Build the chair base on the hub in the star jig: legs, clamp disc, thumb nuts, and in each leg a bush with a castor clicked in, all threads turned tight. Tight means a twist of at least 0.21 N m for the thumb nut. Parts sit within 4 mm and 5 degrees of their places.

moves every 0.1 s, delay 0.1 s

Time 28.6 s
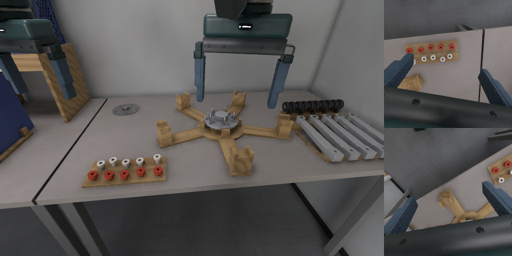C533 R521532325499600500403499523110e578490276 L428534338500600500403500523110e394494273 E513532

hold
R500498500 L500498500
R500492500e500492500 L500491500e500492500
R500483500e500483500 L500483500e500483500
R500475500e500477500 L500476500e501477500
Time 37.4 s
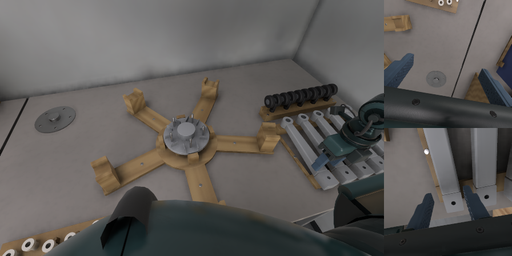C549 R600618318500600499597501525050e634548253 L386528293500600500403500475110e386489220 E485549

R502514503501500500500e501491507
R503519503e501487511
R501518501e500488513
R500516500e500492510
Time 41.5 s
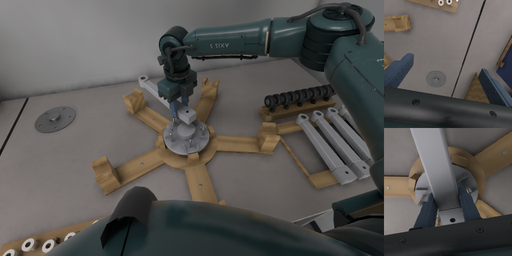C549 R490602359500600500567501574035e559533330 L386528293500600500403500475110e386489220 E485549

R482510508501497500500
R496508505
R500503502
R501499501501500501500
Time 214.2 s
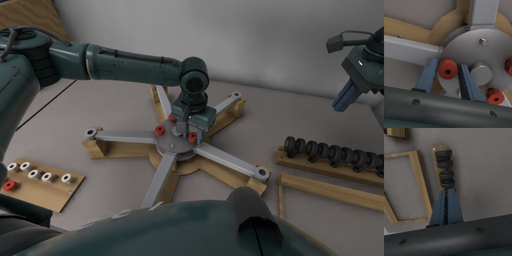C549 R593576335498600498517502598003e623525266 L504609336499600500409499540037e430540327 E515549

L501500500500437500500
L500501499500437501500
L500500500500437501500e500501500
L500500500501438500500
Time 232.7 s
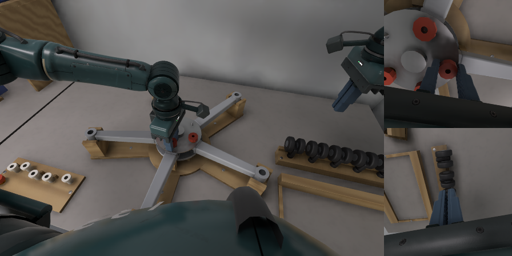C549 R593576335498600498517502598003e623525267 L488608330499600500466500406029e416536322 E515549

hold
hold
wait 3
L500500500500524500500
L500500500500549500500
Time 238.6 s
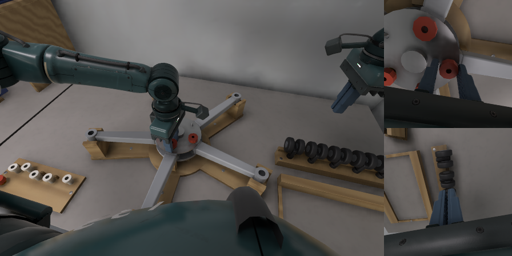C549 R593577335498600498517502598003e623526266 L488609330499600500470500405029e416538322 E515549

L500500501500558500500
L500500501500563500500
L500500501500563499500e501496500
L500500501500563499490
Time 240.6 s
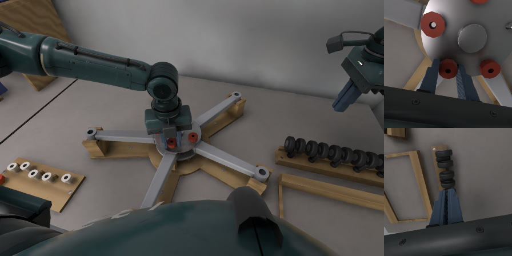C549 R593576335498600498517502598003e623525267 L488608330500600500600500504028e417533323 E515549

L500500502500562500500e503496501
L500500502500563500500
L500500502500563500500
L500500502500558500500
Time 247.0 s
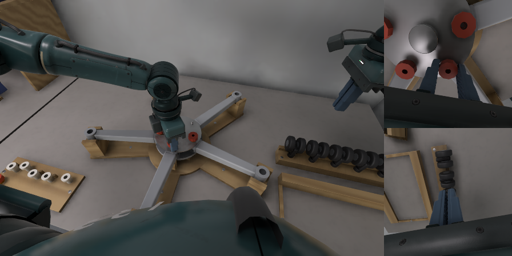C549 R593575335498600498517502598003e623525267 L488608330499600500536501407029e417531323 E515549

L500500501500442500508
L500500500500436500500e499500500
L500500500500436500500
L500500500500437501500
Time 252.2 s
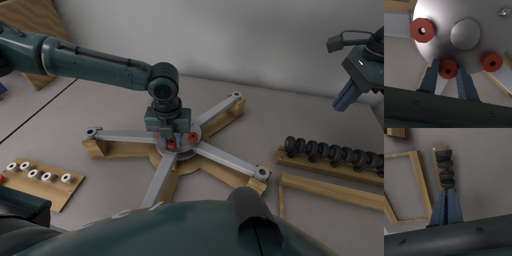C549 R593576335498600498517502598003e623525266 L488608330499600500598501482029e417532323 E515549

L500500501500562500500
L500500501500563500500e500497500
L500500501500556500500
L500500501500515500500
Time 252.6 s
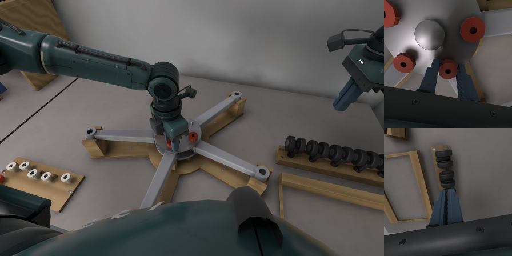C549 R593575335498600498517502598003e623524266 L488608330499600501549501413029e417532323 E515549

L500500501500471500510e499500500
L500500501500446500508
L500501500500441500500
L500501500500442500500e500501500
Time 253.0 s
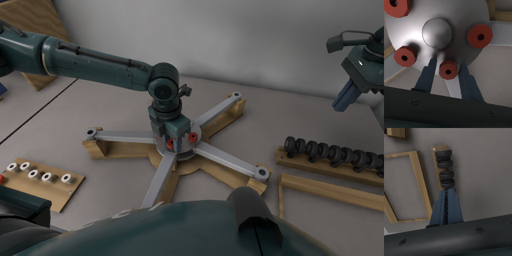C549 R593576335498600498517502598003e623525266 L488609331499600501578501438037e417532323 E515549

L500500499500442500500
L500499499500442500500
L500500500500441500500e500500500
L500500500500442500500
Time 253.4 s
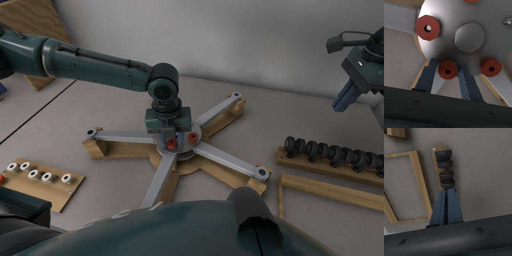C549 R593576335498600498517502598003e623525266 L488609331499600500599501516037e417533323 E515549

L500500500500441500500
L500500499500441500500
L500500500500441500500e501501500
L500500500500442500500
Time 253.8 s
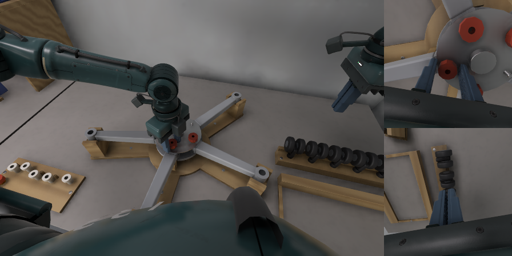C549 R593577335498600498517502598003e623525266 L488609330500600501554500584037e416534322 E515549

L500500500500441500500
L500500500500441500500e500501500
L500500500500442500500
L500500500500441500500
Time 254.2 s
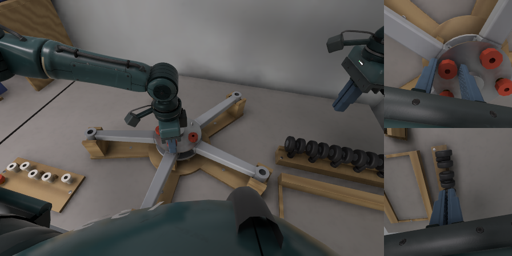C549 R593576335498600498517502598003e623525266 L488609330499600501473499596037e416534322 E515549

L500500500500442500500e500501500
L500500500500442500500
L500500501500441500500
L500501500500440500500e500502500
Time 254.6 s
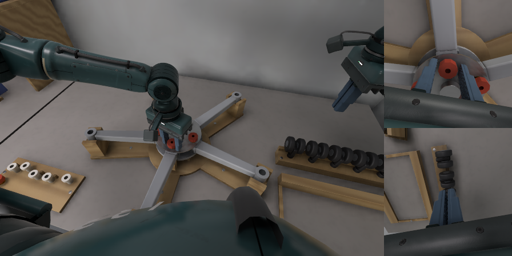C549 R593576335498600498517502598003e623525266 L488609331499600501411499545037e416535322 E515549

L500500500500449500484
L500500500500488500500
L500500500500529500500
L500500500500552500500e500497500
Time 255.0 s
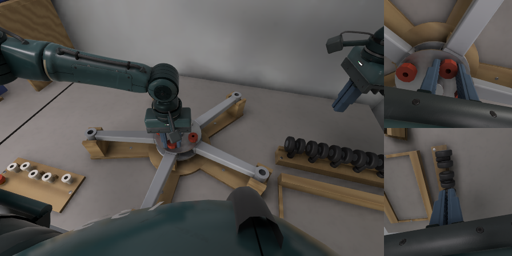C549 R593576335498600498517502598003e623525266 L488609331499600501400499504027e416536322 E515549

L500500500500557500500
L500500500500558500500
L499500500499557500490e500496500
L499500500499558500500
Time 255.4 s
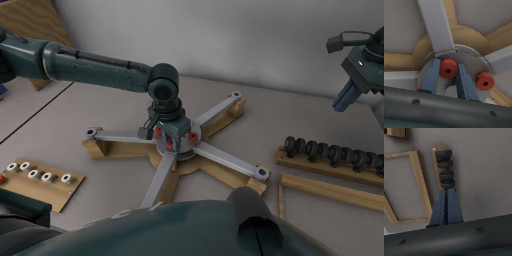C549 R593576335498600498517502598003e623525266 L488609330499600501434499575027e416535322 E515549

L499500500500558500500
L499500501499557500500
L499500501499556500500e500497500
L499500501500557500500
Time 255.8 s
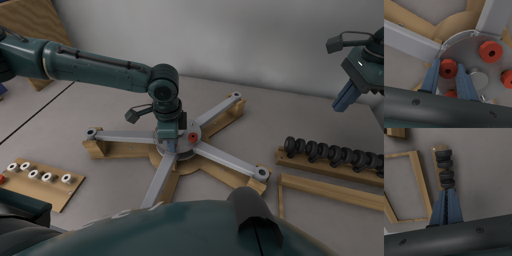C549 R593576335498600498517502598003e623525266 L488609330500600501510499600027e416535323 E515549

L499500501500555500500
L499500501500546500500
L499500501500536500500e500496500
L499500501500530500500
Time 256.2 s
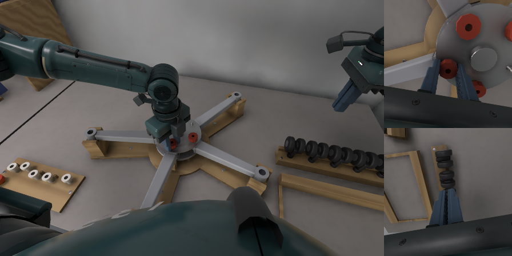C549 R593576335498600498517502598003e623525266 L488609330500600501572500569027e416534323 E515549

L499500502500529501500
L499500502500529501500
L499500502500529500500
L499500502500529500500
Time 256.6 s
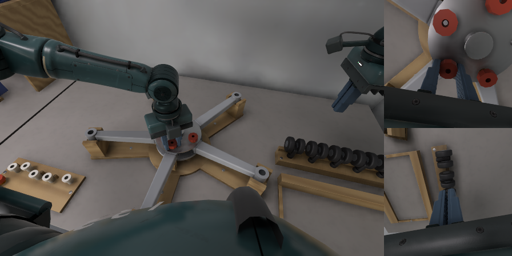C549 R593577335498600498517502598003e623525267 L488609330499600501594500534027e417534323 E515549

L499500502500529501500
L499500502500529501500e503495501
L500500502500529501500
L500500502500529501500
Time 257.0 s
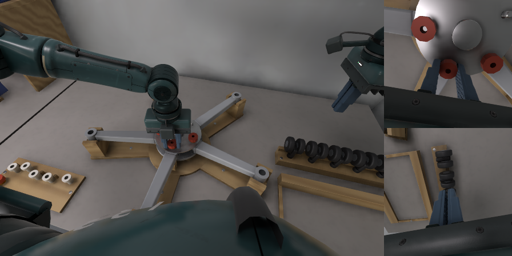C549 R593576335498600498517502598003e623525266 L488609330499600500600501492027e417533323 E515549

L500500502500529500500
L500500500500493500500
hold
hold
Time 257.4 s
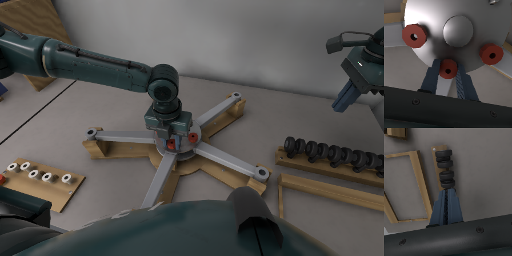C549 R593577335498600498517502598003e623525266 L488609330499600500598501481027e417533323 E515549

hold
hold
L500500500500506500500
L500500500500512500500
L500500500500511500500
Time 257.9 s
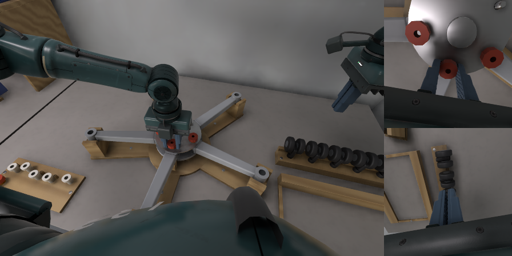C549 R593576335498600498517502598003e623525266 L488609330499600500598501481027e417533323 E515549

hold
hold
L500500500500501500510
Le500497500
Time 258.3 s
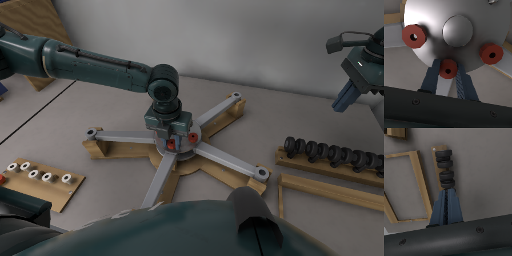C549 R593576335498600498517502598003e623525266 L488609330499600500596501473027e417534323 E515549

hold
L500500500500501500500
L500498500
L499488500500500500500
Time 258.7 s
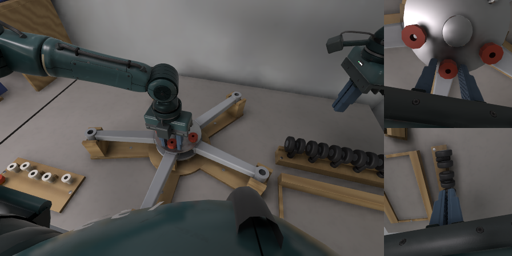C549 R593576335498600498517502598003e623525266 L488609330499600500596501472037e417533323 E515549

L495478500500495500500
L476480497500478500500
L456489493500460500500e456494474
L444496491500450500500
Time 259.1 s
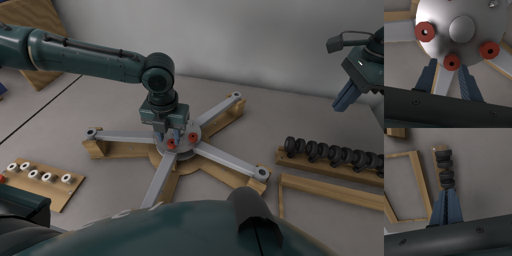C549 R593576335498600498517502598003e623525266 L484603330499600500599501484037e412530320 E515549

L442500491500447500500
L442502491499446500500
L441501491499446500500
L441501491499446501500
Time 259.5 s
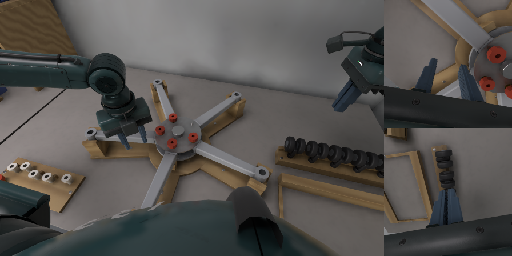C549 R593576335498600498517502598003e623525266 L461602326500600501583500555037e391532303 E515549

L441501491500447501500
L441501491500446501500
L441501491500446500500
L441501492500447501500e486513441
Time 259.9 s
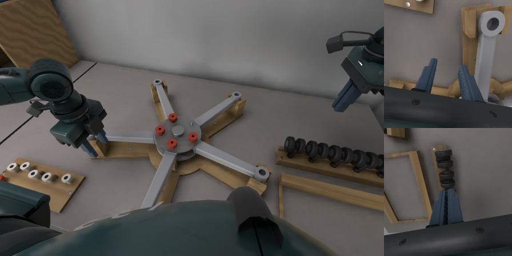C549 R593576335498600498517502598003e623525266 L436602322500600501520499598037e376538277 E515549

L441501492499447501500e492514447
L441501492499446500500e497514452
L440502492500446500500e500512455
L441501492500447501500e502511462
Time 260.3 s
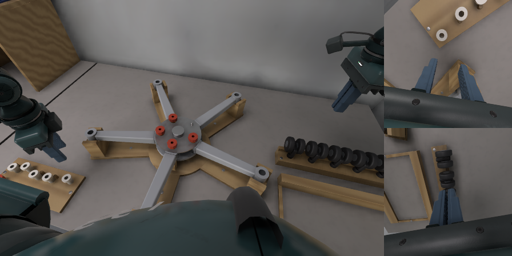C549 R593577335498600498517502598003e623525266 L412603318500600500446500584037e372544254 E515549

L440501491500446501500e504509469
L442501492500447501500e504508476
L440501491500446501500e504506481
L440503491500447501500e503505486
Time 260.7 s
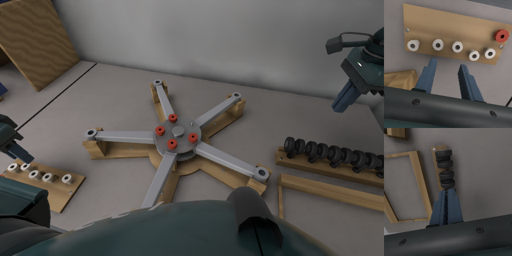C549 R593577335498600498517502598003e623525266 L387604315500600500403500523037e373548240 E515549

L442508492500448500500e502504491
L453521493500457500500e501504497
L465532495500468501500e501505500
L480533497500482501500
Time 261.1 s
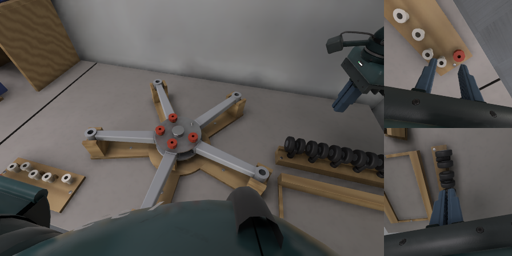C549 R593576335498600498517502598003e623525266 L364607311500600500412500453037e374550236 E515549

L492527499500492501500
L499515500
hold
hold
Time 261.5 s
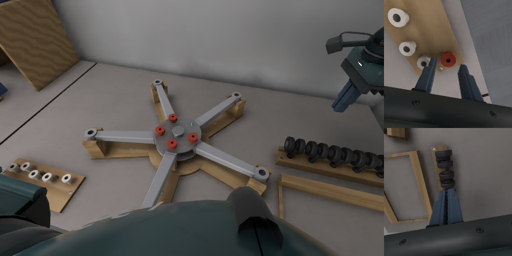C549 R593577335498600498517502598003e623525266 L359619310499600499421499438037e374551238 E515549

hold
L500502500500490500500
L500504500500479500500
L500510500501477500500
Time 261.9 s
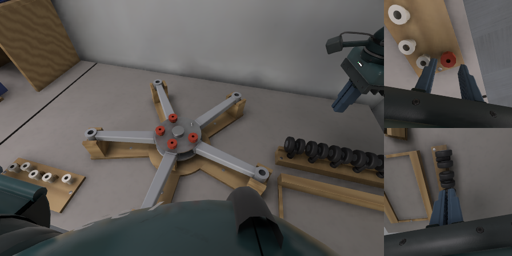C549 R593577335498600498517502598003e623525266 L359619310499600499427499431037e374551238 E515549

L500516499501482500500e501506501
L500519499500489500500e501507502
L500518500
L500512501
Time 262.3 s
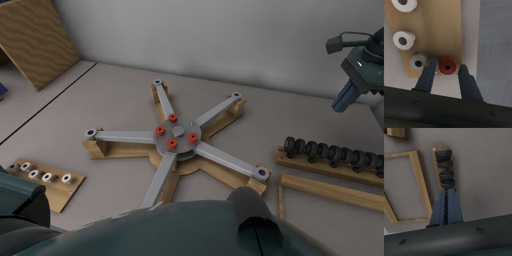C549 R593577335498600498517502598003e623525266 L359626310499600499444499417037e375553238 E515549

L500505500500501500480
hold
hold
hold
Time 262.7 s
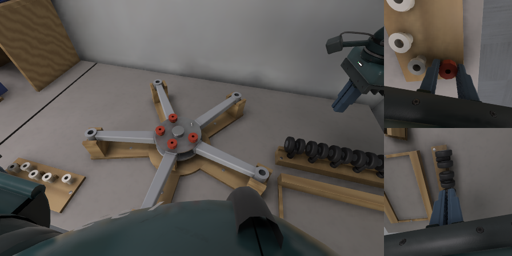C549 R593577335498600498517502598003e623525266 L359628310499600499444499417027e374553239 E515549

hold
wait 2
L500486500
L501471500
L506454502500499500500e500495494
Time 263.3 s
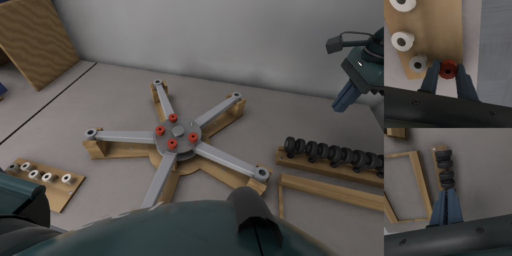C549 R593577335498600498517502598003e623525266 L359624310499600500444499417027e374553239 E515549

L513447504e500497496
L529452509500497500500
L545465513500496499500
L556481517500495499500
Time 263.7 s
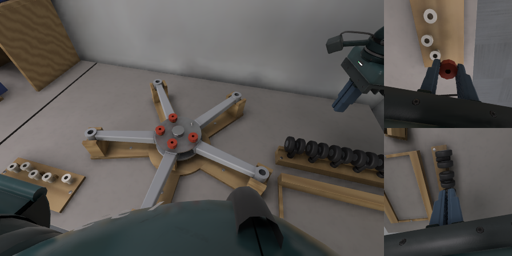C549 R593576335498600498517502598003e623525266 L367604312499600500446499416027e374551237 E515549

L560493518500495499500e496496522
L563500518500494499500e497496530
L564501518500494499500e497493535
L563500518500494500500e498488542
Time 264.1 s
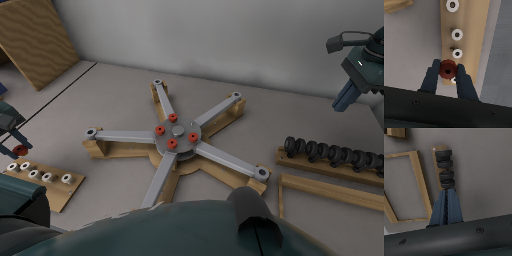C549 R593576335498600498517502598003e623525266 L392602320499600500453499412027e373549245 E515549

L562500517500494500500e500485546
L562500518500494499500e504482551
L562500518500494499500
L563500519500494499500
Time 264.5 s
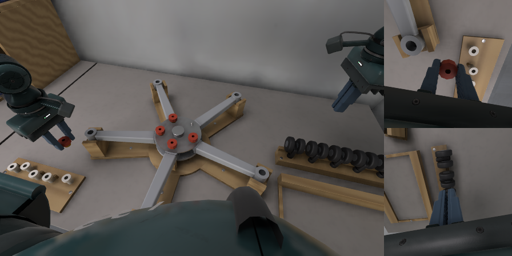C549 R593576335498600498517502598003e623525266 L418602327498600500461499408027e373543264 E515549

L564500518500494499500
L562500518500494499500
L562500519501494499500
L562500519501494500500e541483555
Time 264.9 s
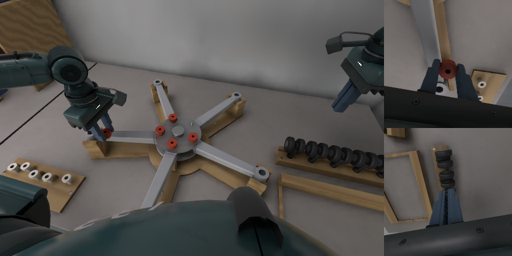C549 R593577335498600498517502598003e623525266 L444602335499600500468499405027e382533290 E515549

L562500518500494500500e548483552
L562499519500494500500e551486546
L561500519501494499500e554494540
L562500519501495499500e554496534
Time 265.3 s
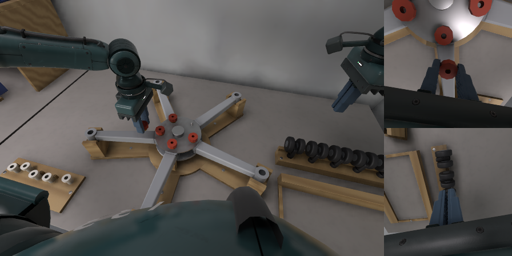C549 R593576335498600498517502598003e623525266 L470602342498600500477499403027e401527312 E515549

L562500519501495499500
L561499518501495500500
L555501516500495500500
L538506512500496499500
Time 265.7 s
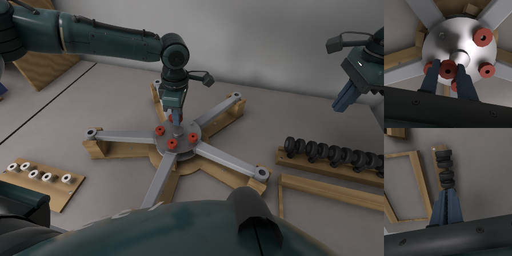C549 R593577335498600498517502598003e623525266 L495602350498600500484500401027e425526325 E515549

L520511507
L506509503
L501503501501500500500
hold
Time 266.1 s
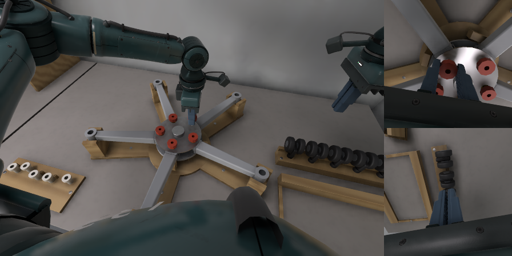C549 R593576335498600498517502598003e623525266 L503605352499600500487500401027e436529328 E515549

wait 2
L500500500
hold
L500501500
L500502500
L500503500
